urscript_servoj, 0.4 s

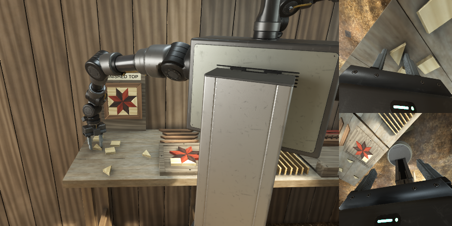R joints 131 0 -88 121 -68 36 -142, 317 13 453, 0 0 -100, 0 -100 0, 110. L joints 41 85 -104 59 -29 24 -36, 188 792 21, 0 0 -100, 90 -43 0, 46. Torso joints 862. Base. Camera -673 -91 654, 83 43 -35, 46 -89 2
servoj([2.2854, 0.0063, -1.5305, 2.1049, -1.1876, 0.6213, -2.4737]) # right
rq_move(0) # right
servoj([0.7100, 1.4826, -1.8197, 1.0372, -0.5126, 0.4105, -0.6364]) # left
rq_move(148) # left
set_torso([0.862])
set_base([0.000, 0.000, 0.0000])

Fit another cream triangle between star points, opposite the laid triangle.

rq_move(234) # left
set_base([0.000, 0.000, -0.0002])
